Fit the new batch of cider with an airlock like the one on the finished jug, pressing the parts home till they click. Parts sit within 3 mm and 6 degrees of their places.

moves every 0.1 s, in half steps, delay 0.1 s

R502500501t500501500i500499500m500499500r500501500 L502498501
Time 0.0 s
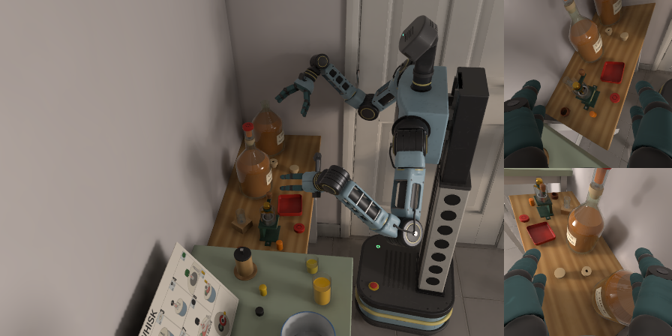C539 R516765670439559446424477561112t519434631i519566631m481566631r481434631e603785683 L516759539459562567591535522112t519566631i519434631m481434631r481566631e591779496

R501498498500504500500t500512500i500488500m500488500r500512500
R500496496499510497500
R496494489498518495500t500511500i500489500m500489500r500511500
R494494486499526493500t500510499i500490499m500490499r500510499
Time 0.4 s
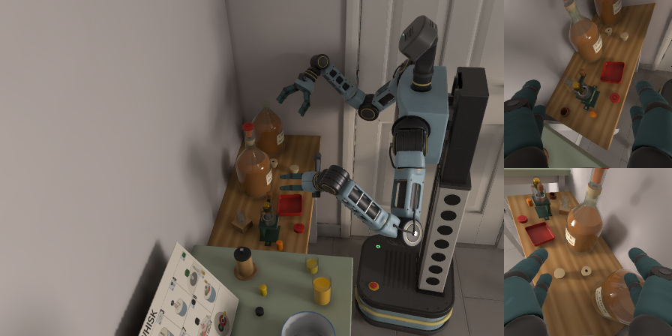C539 R515765669438559448426478563095t519445631i519556632m481556632r481444632e603785683 L516759539460562567591535522112t519566631i519434631m481434631r481566631e591779496

R491492482499532493500t500511500i500490500m500490500r500510500
R491492478499536493500t500511500i500489500m500489500r500511500
R488492474497538492500t500512500i500489500m500489500r500511500
R487492472498540490500t500505500i500489500m500489500r500511500
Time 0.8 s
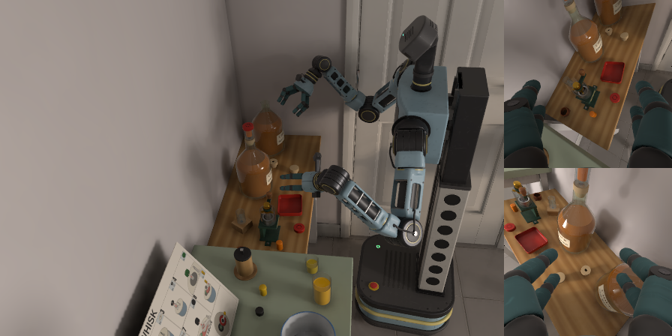C539 R513764666432562462440482578069t519459631i519543631m481543631r481457631e602786679 L516759539460562567591535522112t519566631i519434631m481434631r481566631e591779496

R483492470496542489500t500505500i500496500m500496500r500504500
R483492470498544490500t500503500i500496500m500496500r500504500
R482494469497544492500t500505499i500493499m500493499r500507499
R481494466496544494500t500518496i500473494m500473494r500527494
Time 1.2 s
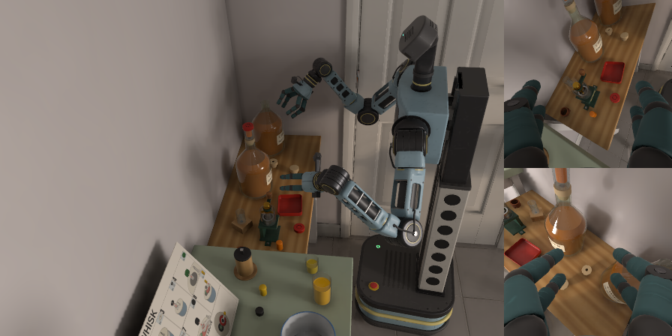C539 R509763661428566479461487591056t519464631i519537631m481537631r481463631e598785674 L516759539460562567591535522112t519566631i519434631m481434631r481566631e591779496

R481500466495544496500t500508499i500488498m500488498r500512498
R479506465495544496500t500497501i500504501m500504501r500496501
R480516468495544497500i500513502m500513502r500487502
R482528473495542497500
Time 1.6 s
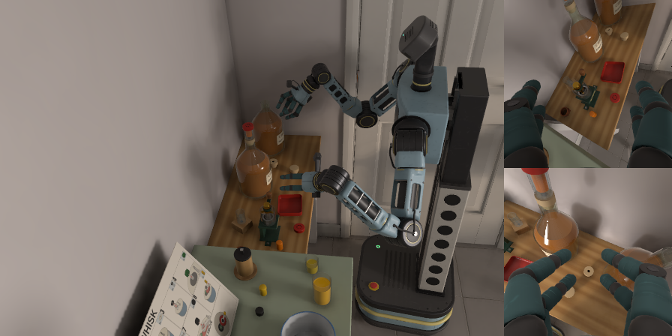C539 R505764655427568496485490598046t519468631i519530631m481530631r481470631e595784667 L516759539460562567591535522112t519566631i519434631m481434631r481566631e591779496

R485542484494542499500
R487554494492542503500
R491570505492542507500
R492584512491540514500
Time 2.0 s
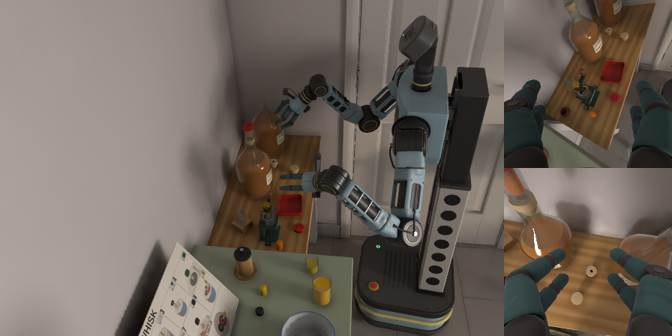C539 R503771653427568509507494600053t519465631i519534631m481534631r481466631e596786663 L516759539460562567591535522112t519566631i519434631m481434631r481566631e591779496

R492598516492534516500e560538491
R488610516495522515500e560534500
R483618516497512512500e552528507
R481624517e543520507
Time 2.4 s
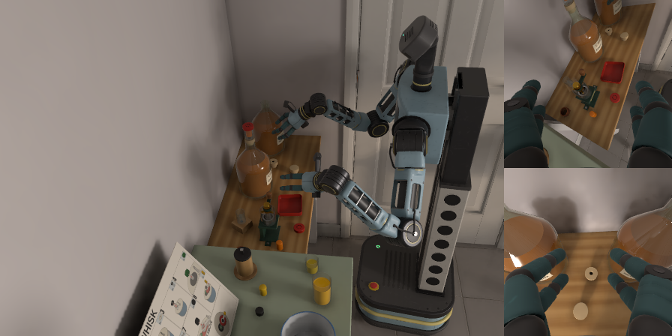C539 R500790656425562521526499597053t519465631i519535631m481535631r481465631e607793661 L516759539460562567591535522112t519566631i519434631m481434631r481566631e591779496

R481624517e530514508
R481620517e522508506
R483604516e511504505
R487582514
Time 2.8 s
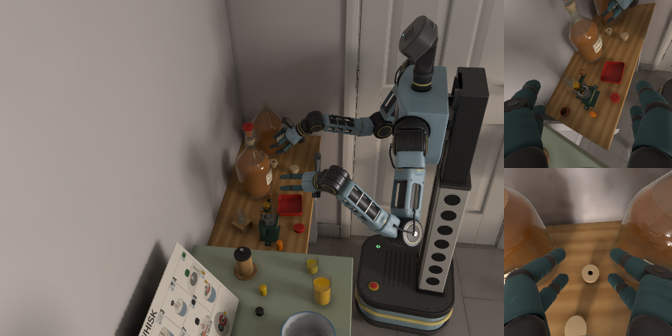C539 R496811659424562521527500596053t519465631i519535631m481535631r481465631e611795662 L516759539460562567591535522112t519566631i519434631m481434631r481566631e591779496

R491554509
R497528505
hold
hold
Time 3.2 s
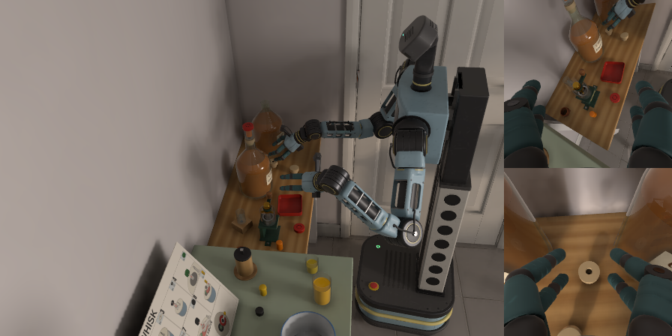C539 R495818660424561521526500596053t519465631i519535631m481535631r481465631e611795662 L516759539460562567591535522112t519566631i519434631m481434631r481566631e591779496

hold
R502498501
hold
hold
R504496502
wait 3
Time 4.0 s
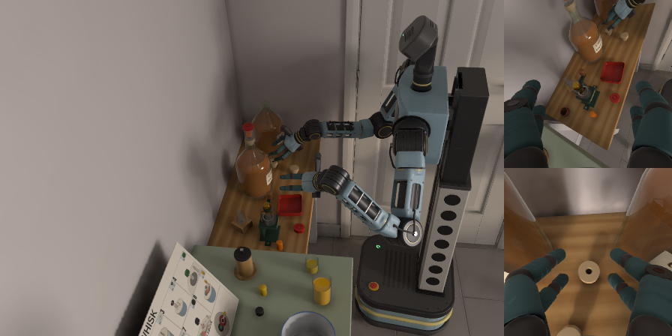C539 R495817660424561521526500596053t519465631i519535631m481535631r481465631e612795662 L516759539460562567591535522112t519566631i519434631m481434631r481566631e591779496

R493516505
R483532507
R476546508
R476550508
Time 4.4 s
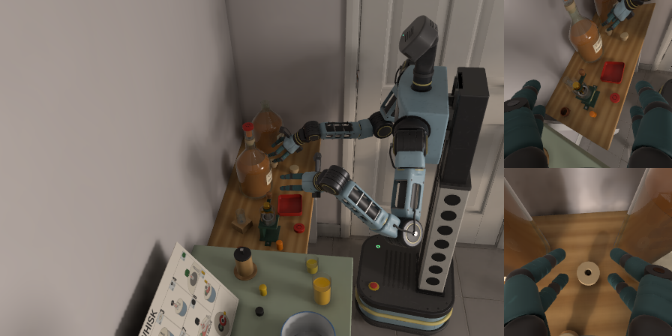C539 R493821661424562521526500596053t519465631i519535631m481535631r481465631e611794662 L516759539460562567591535522112t519566631i519434631m481434631r481566631e591779496

R480546508
R486536506
R491522505
hold
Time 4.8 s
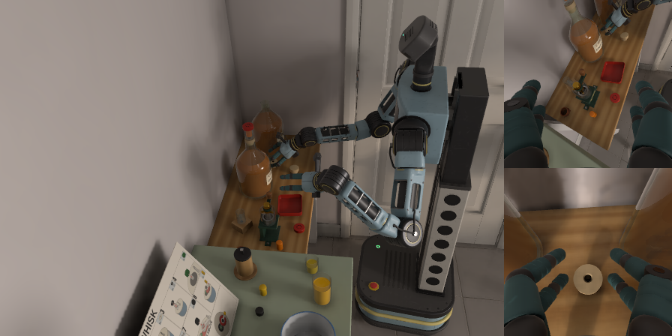C539 R489828662424562521526500596053t519465631i519535631m481535631r481465631e607793661 L516759539460562567591535522112t519566631i519434631m481434631r481566631e591779496

hold
Rt500506500i500494500m500494500r500506500
Rt500504500
Rt500518495i500473493m500473493r500527493
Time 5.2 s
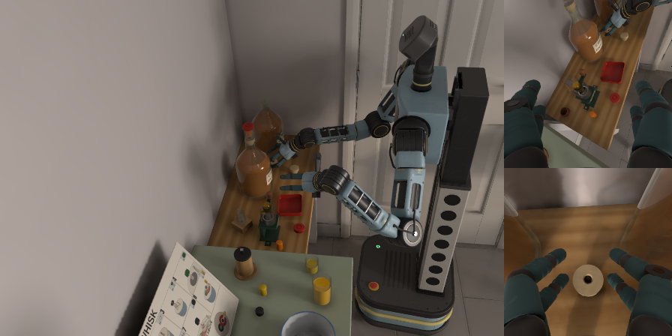C539 R489829662424562521526500596049t519468631i519533631m481533631r481467631e607793661 L516759539460562567591535522112t519566631i519434631m481434631r481566631e591779496

Rt500505500i500495500m500495500r500505500
Ri500499500m500499500r500501500
Rt500509497i500486495m500478493r500522493
R504496502t500523490i500466483m500461481r500539481
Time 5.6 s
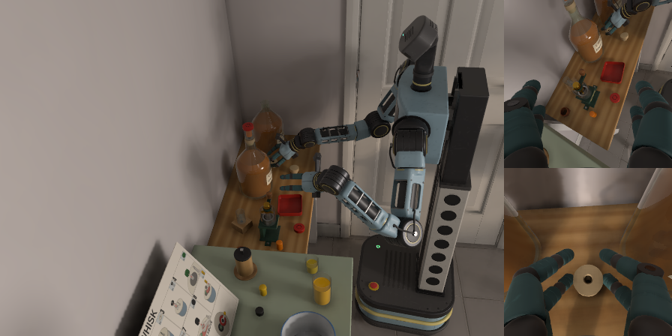C539 R489829662424562521526500596031t519475631i519523630m481526631r481474631e607793661 L516759539460562567591535522112t519566631i519434631m481434631r481566631e591779496

R502484501t500523490i500466482
R504468500t500490504i500515505m500500501r500499501
R510450498e505502509
R520436496m500502502e510504511
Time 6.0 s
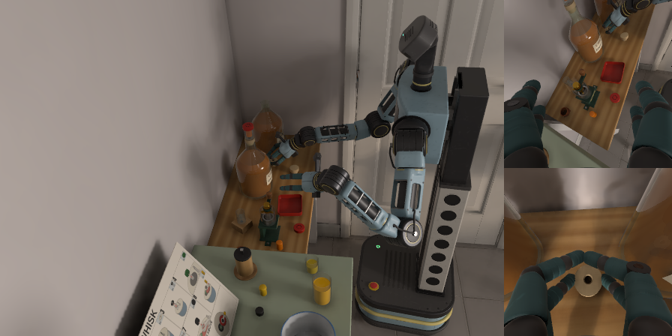C539 R489825662424561521526500596015t519481629i519512627m481525631r481475631e607793661 L516759539460562567591535522112t519566631i519434631m481434631r481566631e591779496

R527422495m500500501
R534412494m500499500 L504498502
R537400493
R539392492m500498499
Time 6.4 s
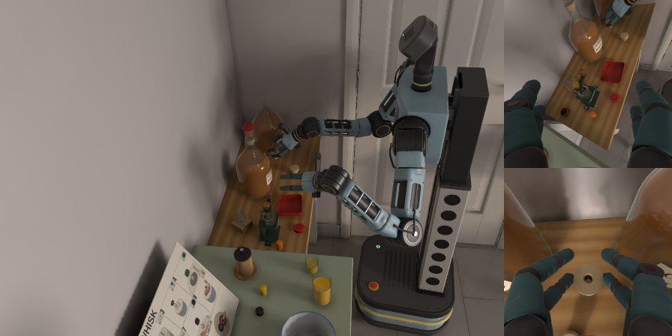C539 R493813661424561521526500596032t519475631i519524631m481527632r481474631e609794662 L516759539460562567591535522112t519566631i519434631m481434631r481566631e591779496

R538386499m500497499r500502500e495498506
R537384511
R528386534m500497499r500503500
R521390554m500497499
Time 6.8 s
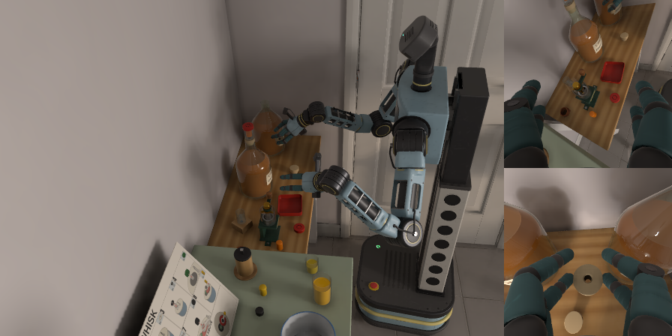C539 R500792662424561520526500597033t519475631i519524631m481526632r481473632e608793664 L516759539460562567591535522112t519566631i519434631m481434631r481566631e591779496

R515394571r500504499
R510396580502500501500m500496499e460470541
R508400586r500504499
R505402587r500504499
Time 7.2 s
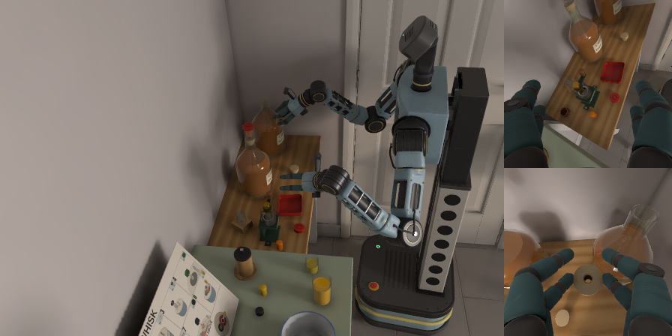C539 R502774674424561521526500597033t519475631i519524631m481526631r481474632e602789670 L516759539460562567591535522112t519566631i519434631m481434631r481566631e591779496

R502408588r500505499
R501414585m500495499
R501430572
R502448556
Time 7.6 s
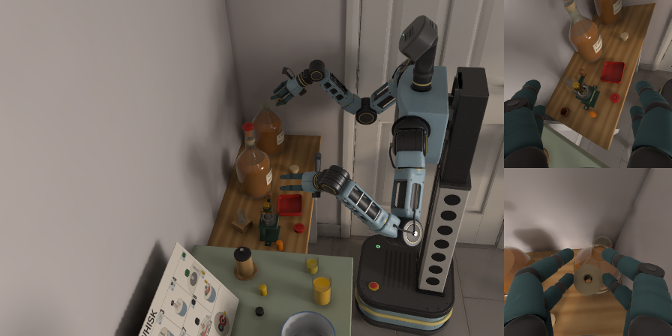C539 R501760688424561520526500597033t519475631i519524631m481526631r481474632e595782676 L516759539460562567591535522112t519566631i519434631m481434631r481566631e591779496

R501470534r500506498
Rm500494499
hold
hold
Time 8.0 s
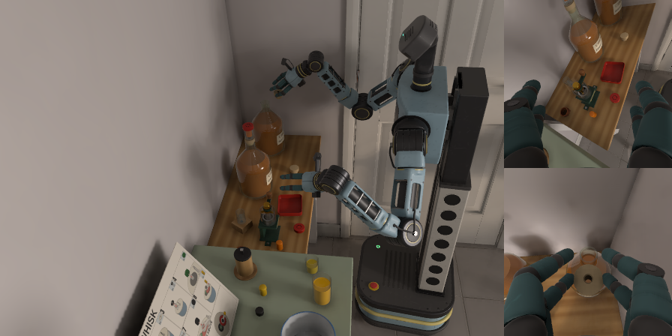C539 R501756692424561521526500597033t519475631i519524631m481526631r481475631e594780678 L516759539460562567591535522112t519566631i519434631m481434631r481566631e591779496

hold
Rr500506499
Rm500493498
R504500502
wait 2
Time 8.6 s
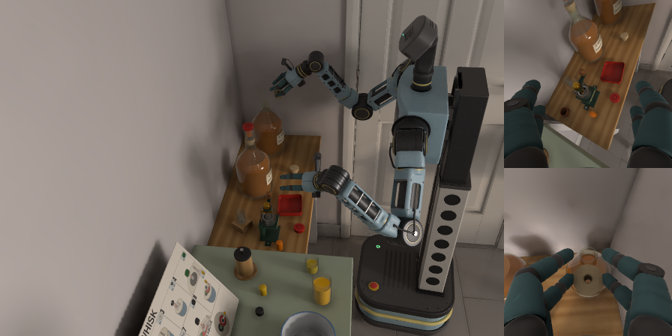C539 R501756692424561521526500597033t519475631i519524631m481525631r481475631e594780678 L516759539460562567591535522112t519566631i519434631m481434631r481566631e591779496

R483500507r500507499
R461502512m500493499
R440506518
R435510520
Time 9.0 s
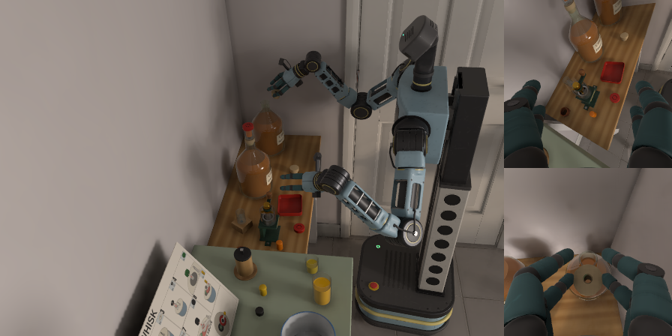C539 R496757694424561521526500597033t519475631i519524631m481525631r481475631e591778678 L516759539459562567591535522112t519566631i519434631m481434631r481566631e591779496

R439516520r500508498
R450522516
R468526511e493492505
R484528506m500492498
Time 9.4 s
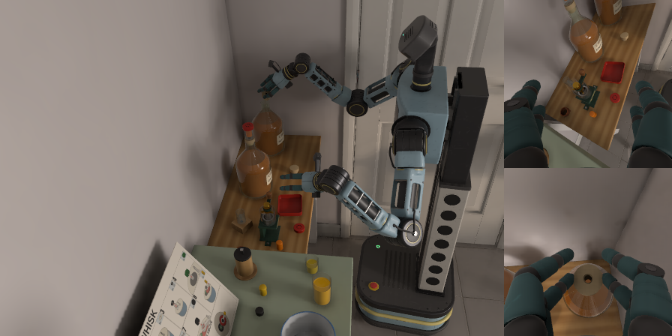C539 R487760696424562521526500597033t519475631i519524631m481525631r481475631e588774678 L516759539460562567591535522112t519566631i519434631m481434631r481566631e591779496

R496528505
R501528503
R502526501r500508498
R502524501t500494500i500506500m500498498r500502499
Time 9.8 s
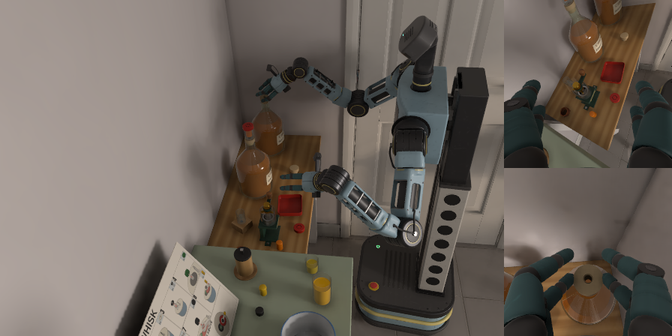C539 R485765697424561521526500597033t519475631i519524631m481525631r481475631e589776678 L516759539460562567591535522112t519566631i519434631m481434631r481566631e591779496

R502518501t500483500i500517500m500511499r500489499
Rm500514499r500486499
Rm500516500r500484500
Ri500506500m500510500r500490500
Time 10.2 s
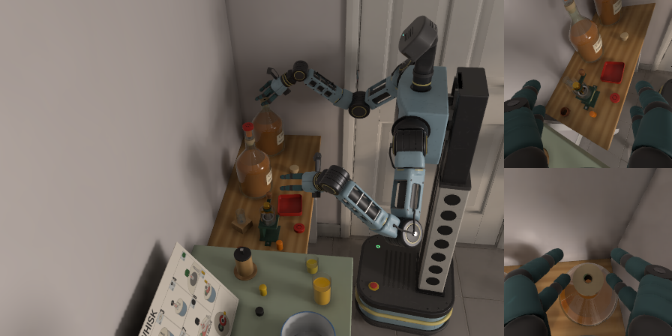C539 R485768697424561521526500597063t519460631i519539631m481537631r481463631e590777678 L516759539460562567591535522112t519566631i519434631m481434631r481566631e591779496

hold
R504498502
R504488502
R504480502
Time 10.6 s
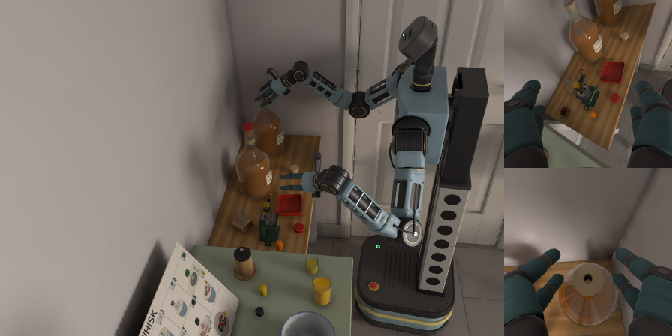C539 R485767697424561521526500597066t519459631i519541631m481542631r481459631e590777678 L516759539460562567591535522112t519566631i519434631m481434631r481566631e591779496

R503472499
R500470491
R495476473
R491484458
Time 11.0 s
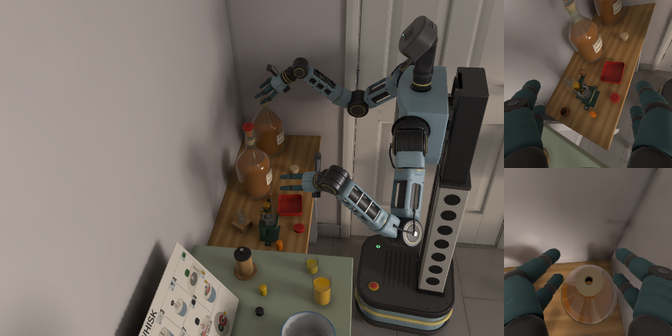C539 R485763696424561521526500597066t519459631i519541631m481542631r481458631e589775678 L516759539460562567591535522112t519566631i519434631m481434631r481566631e591779496

R488496450
R489506453
R493514468
R498520486
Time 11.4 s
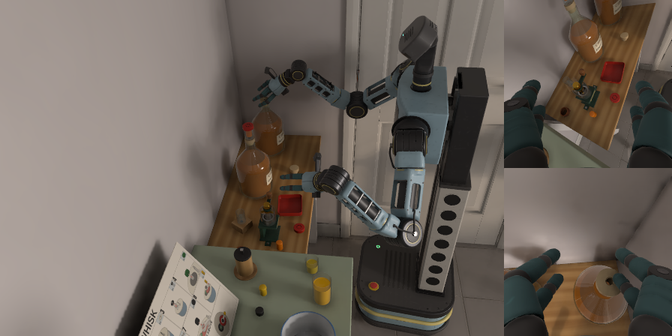C539 R483763688424561521526499597066t519459631i519541631m481542631r481458631e587775674 L516759539460562567591535522112t519566631i519434631m481434631r481566631e591779496

R499524497
R498526504
R496528505m500500501
R492532507
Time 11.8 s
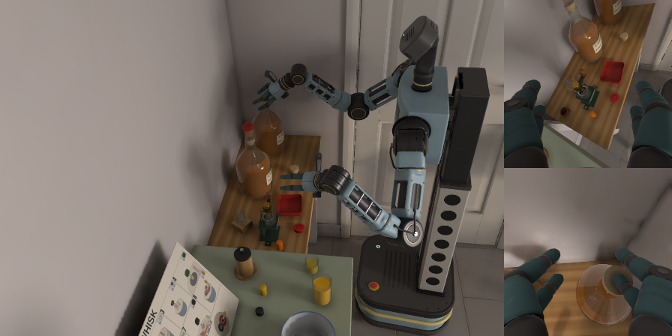C539 R483765687423560522526499596066t519459631i519541631m481542630r481458631e587776673 L517759538459562567591536522112t519566631i519434631m481434631r481566631e591779496

R494532508496500498500
Rm500500502
hold
R491528509
